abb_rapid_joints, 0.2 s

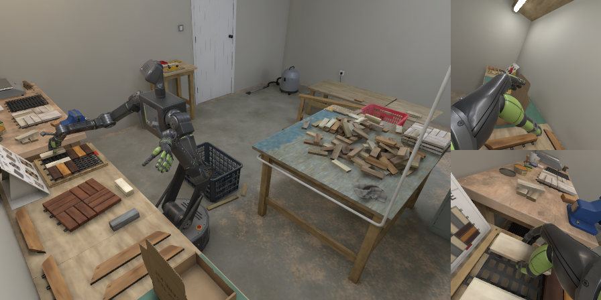R joints 41 41 -25 66 8 -82 99, 585 -533 69, 33 -1 -95, -1 -100 0, 42, tips 14 18 124, 23 75 125, 6 75 125, -10 43 56, -22 42 51. L joints 8 42 33 144 0 -91 89, 391 500 414, 92 20 -34, 8 -94 -34, 96, tips 15 12 123, 21 -106 124, 4 -106 125, -13 -107 122, -28 -104 102. Torso joints 462. Base. Camera 846 1437 1126, -58 -61 -54, -73 68 1
T_ROB_R: MoveAbsJ [40.8,40.8,-24.6,66.4,8.4,-81.8,98.7], vmax, fine, tool0;
T_ROB_R: g_MoveTo 41.6;
T_ROB_R: Set_thumb [14.4,18.2,124.3];
T_ROB_R: Set_index [23.1,74.6,125.4];
T_ROB_R: Set_middle [5.8,74.9,125.2];
T_ROB_R: Set_ring [-10.1,42.8,56.0];
T_ROB_R: Set_little [-21.8,41.8,50.9];
T_ROB_L: MoveAbsJ [8.4,41.8,33.1,143.5,0.3,-91.0,89.4], vmax, fine, tool0;
T_ROB_L: g_MoveTo 96.0;
T_ROB_L: Set_thumb [15.1,12.0,123.1];
T_ROB_L: Set_index [21.1,-105.7,124.2];
T_ROB_L: Set_middle [4.0,-106.3,125.3];
T_ROB_L: Set_ring [-12.5,-106.9,121.6];
T_ROB_L: Set_little [-28.2,-104.4,102.2];
Set_torso [462.0];
Set_base [0.0,0.0,0.0];

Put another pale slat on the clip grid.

T_ROB_R: MoveAbsJ [40.8,40.7,-24.6,66.5,8.3,-81.8,98.8], vmax, fine, tool0;
T_ROB_R: g_MoveTo 26.7;
T_ROB_R: Set_thumb [16.4,40.3,119.3];
T_ROB_R: Set_index [22.3,64.0,123.5];
T_ROB_R: Set_middle [5.6,64.9,122.2];
T_ROB_R: Set_ring [-10.5,42.3,56.5];
T_ROB_R: Set_little [-21.4,41.6,51.4];
T_ROB_L: Set_thumb [15.0,11.9,123.1];
T_ROB_L: Set_index [21.1,-105.6,124.2];
T_ROB_L: Set_middle [4.0,-106.2,125.3];
Set_base [0.0,0.1,0.0];
